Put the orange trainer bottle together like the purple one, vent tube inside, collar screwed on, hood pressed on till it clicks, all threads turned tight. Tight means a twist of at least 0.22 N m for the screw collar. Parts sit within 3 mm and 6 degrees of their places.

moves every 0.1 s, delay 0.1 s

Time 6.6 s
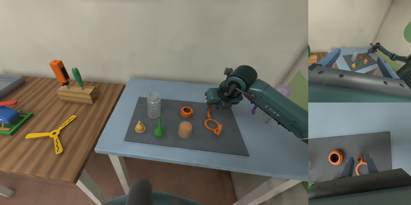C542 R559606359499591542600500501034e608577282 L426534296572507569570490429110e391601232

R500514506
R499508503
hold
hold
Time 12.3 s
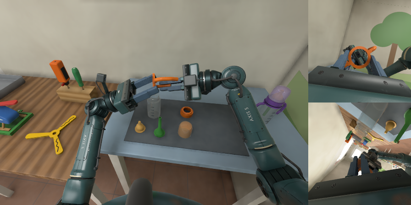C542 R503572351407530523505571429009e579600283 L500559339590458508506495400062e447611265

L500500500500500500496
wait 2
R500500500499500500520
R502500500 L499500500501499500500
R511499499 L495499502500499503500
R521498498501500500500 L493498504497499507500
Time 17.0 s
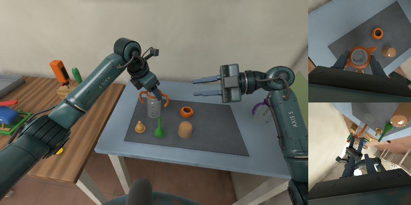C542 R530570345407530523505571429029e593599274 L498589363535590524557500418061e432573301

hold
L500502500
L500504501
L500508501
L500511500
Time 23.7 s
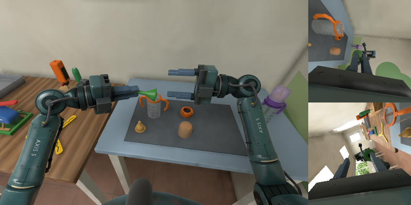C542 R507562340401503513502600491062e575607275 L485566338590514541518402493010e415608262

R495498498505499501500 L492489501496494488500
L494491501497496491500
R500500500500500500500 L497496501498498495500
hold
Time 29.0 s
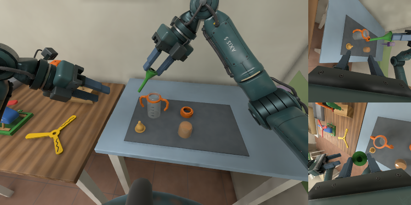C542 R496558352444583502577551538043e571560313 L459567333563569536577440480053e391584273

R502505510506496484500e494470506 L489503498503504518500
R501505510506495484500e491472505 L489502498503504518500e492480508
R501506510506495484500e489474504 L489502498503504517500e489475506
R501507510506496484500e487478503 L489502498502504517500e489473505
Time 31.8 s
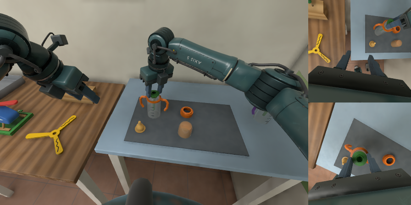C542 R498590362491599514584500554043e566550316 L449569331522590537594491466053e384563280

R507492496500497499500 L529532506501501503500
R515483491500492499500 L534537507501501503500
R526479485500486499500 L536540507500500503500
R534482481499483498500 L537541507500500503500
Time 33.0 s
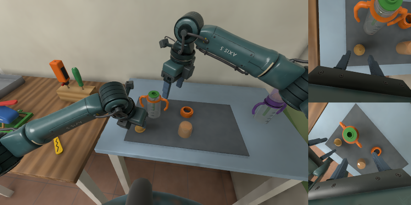C542 R514580352491599511566498575074e582546311 L482606337515591538593500464053e406577291

L500501501
L501507503
L503514505
L504518507
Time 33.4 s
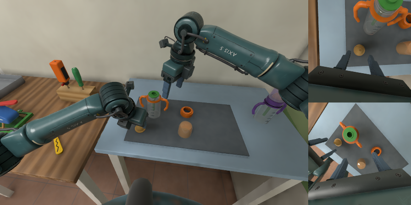C542 R514580353491599511566498575074e582546311 L482607338515591539593500464053e407578291

L503518508
L502517507
L502514506
L502508503
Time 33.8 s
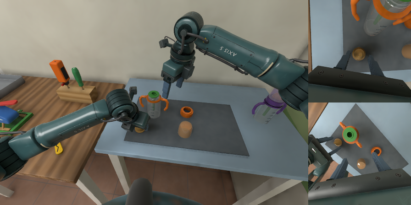C542 R514580353491599511566498575074e582546311 L483615341515591538593500464053e408580290

hold
L500500500
hold
hold
hold
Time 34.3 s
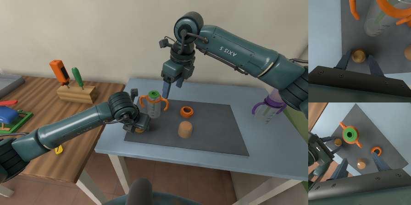C542 R514580353491599511566498575074e582546311 L484617342515591538593500464053e409581290

R505507502499496499500 L500500500500501500475
R510515505499492498500
R515522508499488498500
R518526510498485497500 L500497500
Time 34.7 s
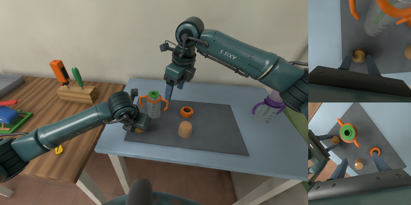C542 R517584354492599509560498580074e583548311 L484617342515591538593500463036e409581290

R519528510498484497500 L501486500
R519528509498484497500 L502473502500499500500
R520528509498484497500 L503461504500499500495
R520527510499484497500 L504453505
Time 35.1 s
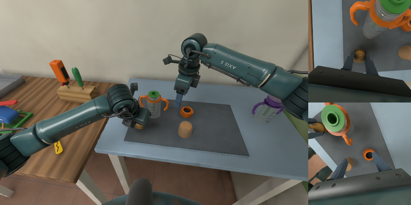C542 R525596358495600504539498592074e586552309 L484609342515591538593500464031e409578291

R519527510499484497500 L504449505
R518525509498485497500 L505449507
R514520507498488497500 L509454514
R509514505499492498500 L514462521
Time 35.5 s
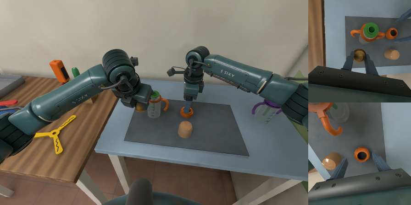C542 R533607362499600500517500599074e587555308 L486587345515591539593500464031e413568298

R505507503500496499500 L521480530
L525499536
L520511530
R500500500 L513514520
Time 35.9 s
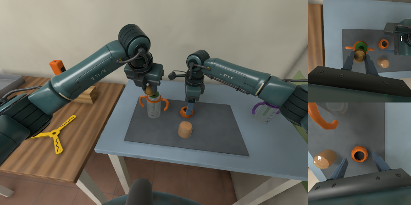C542 R535610363500600500511500599074e586556308 L495580358515591538593500464031e425560305

L506509510
L502504503
hold
hold
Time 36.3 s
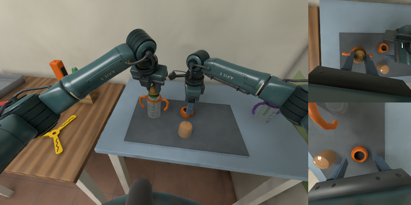C542 R535610363500600500511500599074e586556308 L498583362515591539593500464031e429560305

R500509500 L500504500
R500518499 L500507501
R500521499 L500508501
R500517500 L500506500
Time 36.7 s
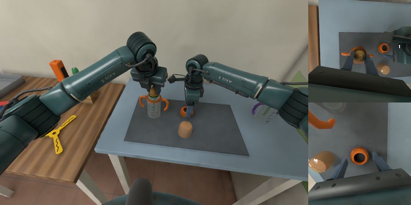C542 R535615363500600500511500599074e586558308 L498585362515591539593500464031e429561305

R500510500
hold
hold
hold
R501500500500500500477 L500500500500501500540
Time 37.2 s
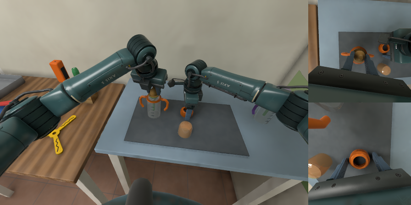C542 R535618363500600500511500599074e586560308 L498587362515591539593500464031e429561305

R501499500500501500500 L500498500500501500540
L498487498500500500540
R499498500500499500500 L497476497501501499536
R499493500500495500500 L497472498503505495500
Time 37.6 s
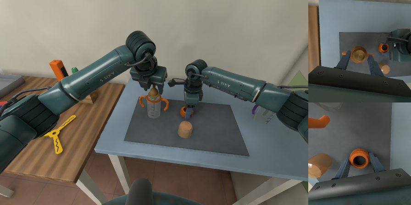C542 R535618363500600500512500599056e586560308 L497583362515591539593500463056e429560305

R499487500500490500493 L495473500505510492500
R498480500500486500500 L493474502507513490500
R497475500500483500500 L491477503508514490500
R496473500500482500500 L486483504507514490500
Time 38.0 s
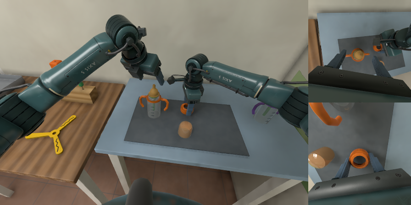C542 R535612363500600500495500600055e586557308 L495571362532585543586493449079e422559304

R496473500500482500500 L482488504507514489500e475515487
R496474500500482500500 L480494504507514489500
R496473500500482500500 L480501503507514489500
R496474499499482500500 L484507503507513490500
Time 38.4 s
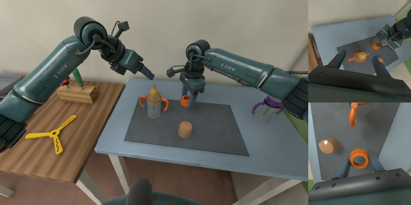C542 R533600363500600500469500595055e586552309 L487567363554573542571487431079e411564299

R496474499499482500500 L488513502508513490500
R497473500500482500500 L493519501508514490500
R496473500500482501500 L497523499507514489500
R496474500500482500500 L499525499507514489500
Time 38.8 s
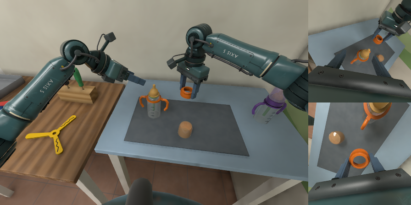C542 R532588363500600500444500583055e584546311 L483573364572559536553486417079e404574291

R496474500500482500500 L499526499507514490500
R496474500500482500500 L499526498507514490500
R496474500500482500500e494482502 L499526498508514490500
R495474500500482500500e494477501 L499526498508514490500
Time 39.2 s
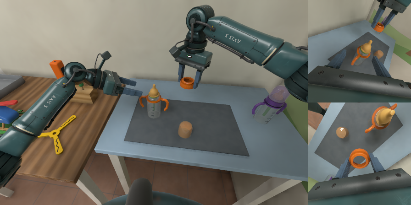C542 R530577363500600500424500564055e582540312 L482584363587544524533488406079e405583286

R494475500500482500500e494476500 L499526497508514490500
R492478499500482500500e493479500 L499526497507514490500
R489482499500482500500e492485500 L499525497507513490500
R486486500500482500500e488490502 L499520498506510492500
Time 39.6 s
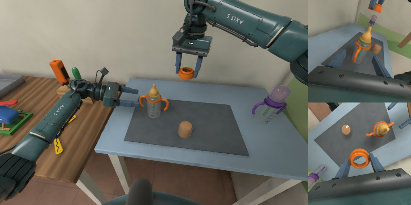C542 R527567363500600500409500541055e579531312 L482596362596528509511495401079e411589284

R483489500500483500500e486489502 L499514498504508495500
R480492499500482500500e484489502 L499507499503504497500
R477495499500482501500e483491502 L499502500501501499500
R476499499500482501500
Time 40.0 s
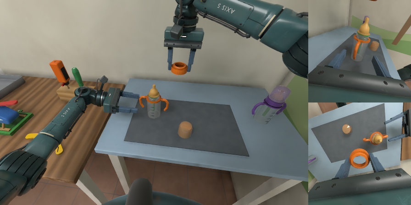C542 R519563362501600500401501515055e573526313 L481601362598520501501500400079e417590287

R475502499501482500500
R476506499501482500500
R477508499500482500500 L500500500
R479511499500482500500
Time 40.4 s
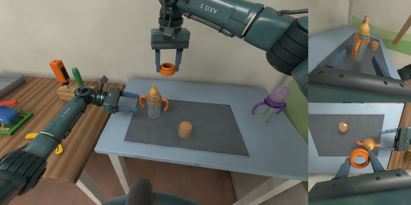C542 R509564362500600500401500488055e565525314 L481601362598521501501500400079e417590287

R481514499500483500500
R484518500500483500500
R485519500500483501500
R489516500500486501500
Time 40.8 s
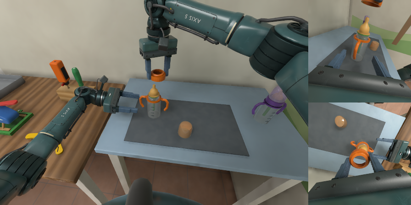C542 R501570362500600500407500462055e559528316 L481601362598521501501500400079e417590287

R492512499501490500500
R496506500501495500500
R499502500
hold
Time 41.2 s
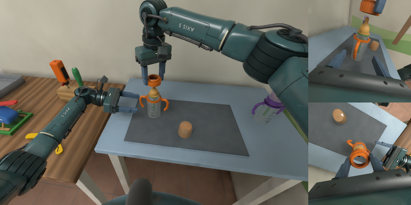C542 R498575362500600501413500451055e557531316 L481601362598521501501500400079e417590287

hold
R501505500 L509502500
R501511501 L518504500
R502517501 L523505500
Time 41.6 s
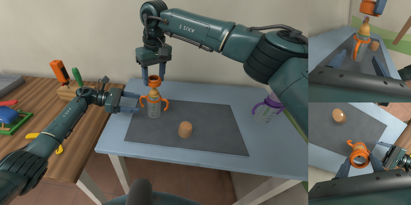C542 R498576362500600501413500451055e557531316 L484601362598521501501500400079e417590287

R501520501 L524505501
R500520500 L524505501
R500516500 L523504501
R500509500 L521504500
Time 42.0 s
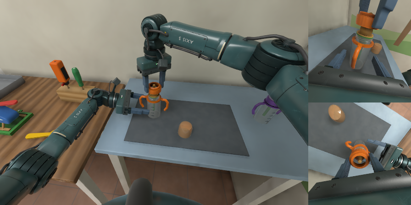C542 R498584362500600500413500451055e558535316 L494603362598521501501500400079e423591288

L517503500
L509502500
hold
hold
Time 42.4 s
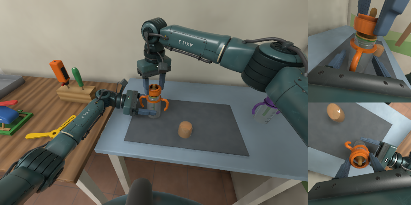C542 R498586362500600501413500451055e558536317 L500605362598521501501500400079e427591289

L500500500
hold
L500500500500500500473
hold
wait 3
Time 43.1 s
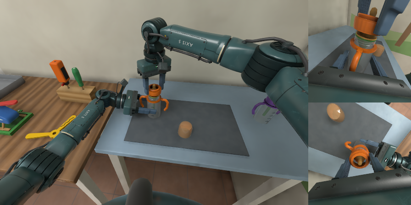C542 R498586362500600501413500451055e558536317 L500605362598521501501500400060e427591289

hold
hold
L500500500500500500494
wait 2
R500503500
R500506500
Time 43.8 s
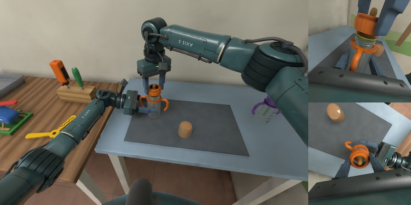C542 R498586362500600501413500451055e558536317 L500605362598521501501500400055e427591289

R500508500
R500509500
R500508500
R500507500
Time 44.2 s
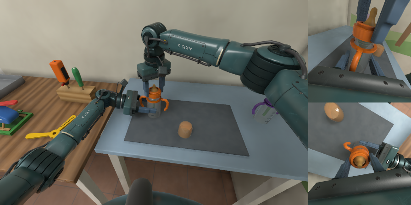C542 R498589362500600500413500451055e558538317 L500605362598521501501500400055e427591289

hold
R500502500500500500504
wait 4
R500502500499522500500
R500502500499545500500
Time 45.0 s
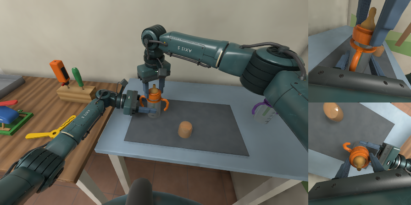C542 R498590362500600501413500451055e558538317 L500605362598521501501500400055e427591289

R500502500500554500500
R500502500500554501500
R500502500500554501500
R499502500499554501500
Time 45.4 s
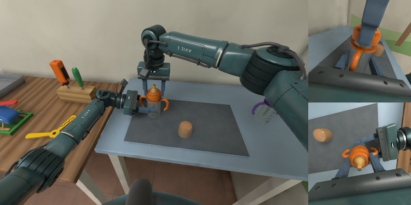C542 R498591362500600501402500520055e558538317 L500605362598521501501500400055e427591289

R499502500499555500500
R499502500500555500500
R499502500500555500500
R499502501500554501500
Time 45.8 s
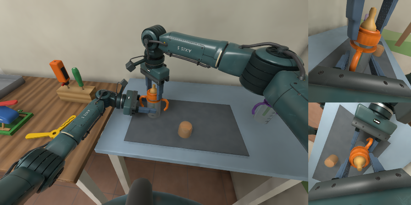C542 R498591362500600500447500585055e558538317 L500605362598520501501500400055e427591289

R499502501500554500500
R499502501501555500500
R499502501501555500500
R500502501500554500500
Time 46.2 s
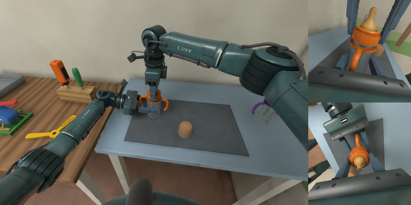C542 R498591362500600500524500597055e558539317 L500605362598520501501500400055e427591289

R500502501500554500500
R500502501500555500500
R500502501500555500500
R500502501500555499500
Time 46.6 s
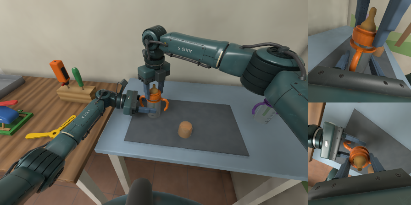C542 R498591361499600500586501551055e558539317 L500605362598520501501499400055e427591289

R500502501500555499500
R500502501500555500500
R500502501500554500500
R500502501500554500500
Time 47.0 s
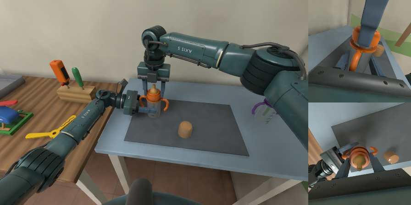C542 R498591361499600500596501473055e558539317 L500605362598520501501499400055e427591289

R500502501500555500500
R501502501499555500500
R501502501499555500500
R500502501499551500500
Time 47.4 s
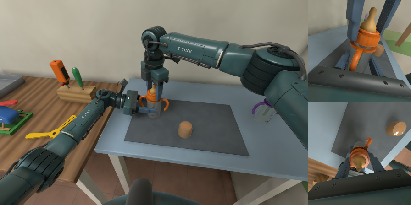C542 R498591362500600500548501412055e558538317 L500605362598521501501500400055e427591289

R500502501500532500500 L500500500
R500502501500512500500
R501502501500503500500
hold
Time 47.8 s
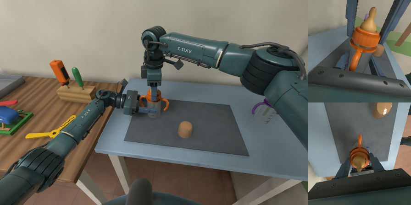C542 R498591362500600500501500400055e558538317 L500605362598521501501500400055e427591289

hold
R501502500500501500511
R501501500500499500500
R500500500500489500500
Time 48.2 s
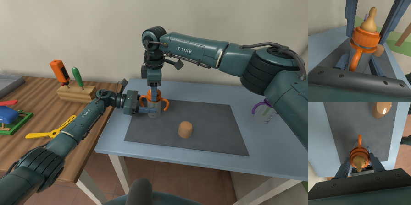C542 R498592362500600500500500400061e558539317 L500605362598521501501500400055e427591289

R499499500500478500500
R499500500500473500500
R500500500501470500500
R500500500501461500500
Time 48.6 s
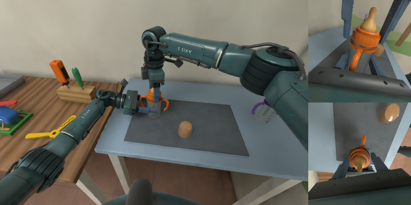C542 R498592362500600500527500404066e558539317 L500605362598521501501500400055e427591289

R500500500500451500500
R500500500500446500500
R500501500501445500500
R500500500501445500500
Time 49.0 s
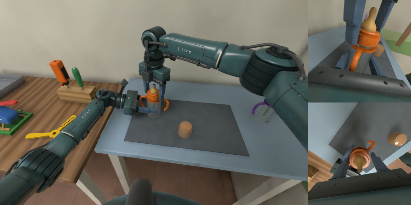C542 R498592362500600500582500442066e558539317 L500605362598521501501500400055e427591289

R500500500500445500500
R500500500500445500500
R500500500501444500500
R500500500501444500500
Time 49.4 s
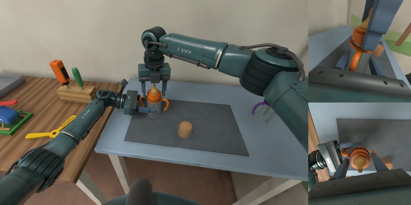C542 R498592362500600500598500520066e558539317 L500605362598521501501500400055e427591289

R500500501500445500500
R500500500500445500500
R500500500500445500500
R500500500500445500500
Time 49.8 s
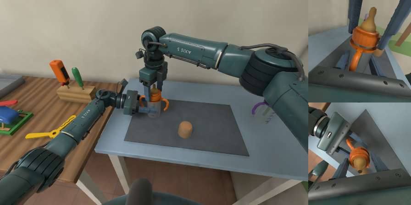C542 R498592362500600500551500586066e558539317 L500605362598521501501500400055e427591289

R500500500500445501500
R500500500500444501500
R500500500501445500500
R500500500501445500500
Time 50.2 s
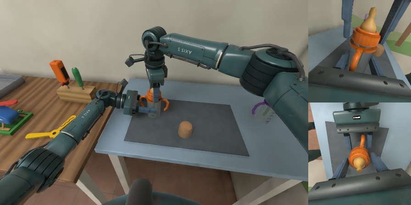C542 R498592362499600500471500596066e558539317 L500605362598521501501500400055e427591289

R500500500500445500500
R500500500500445500500
R500500500500444500500
R500500500501444500500
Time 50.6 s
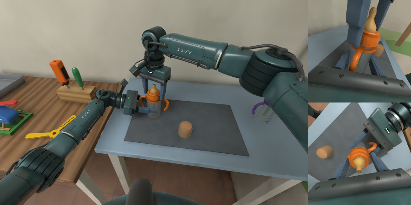C542 R498592362500600500410500544066e558539317 L500605362598521501501500400055e427591289

R500500500501449500500
R500500500500468500500
hold
R500500500500498500500
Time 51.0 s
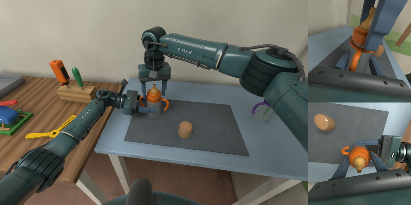C542 R498592362500600501403500477066e558539317 L500605362598521501501500400055e427591289

hold
R500500500
R500500500500501500485
hold
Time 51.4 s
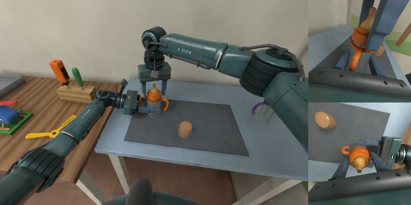C542 R498592362500600501403500476066e558539317 L500605362598521501501500400055e427591289

R500500500500503500500
R500500500500511500500
R500500500500520500493
R500500500500524500500
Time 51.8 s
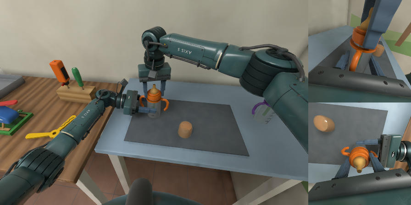C542 R498592362500600501401500487055e558539317 L500605362598521501501500400055e427591289

R500500500500527500500
R500500500500536500500
R500500500499546500500
R499500500499550500500
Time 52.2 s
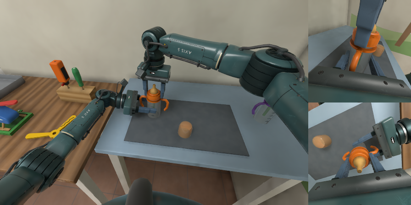C542 R498592362500600500406500535055e558539317 L500605362598521501501500400055e427591289

R499500500500551500500
R499500500500552500500
R500500500500552501500
R500500500500551501500
